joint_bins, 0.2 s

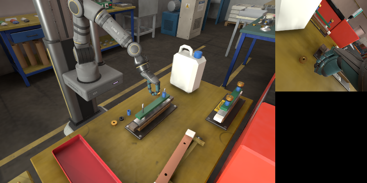R joints 19 10 34 119 -41 20 47, 496 90 40, 0 0 -100, 100 0 0, 12, tips 12 27 105, 21 52 106, 5 50 105. Torso joints 365. Base. Camera 871 -406 497, -56 58 -59, 72 69 0

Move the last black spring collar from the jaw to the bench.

118 133 118 131 108 123 148 0 128 128 128 128 128 128 128 128 128 128 128 128 128
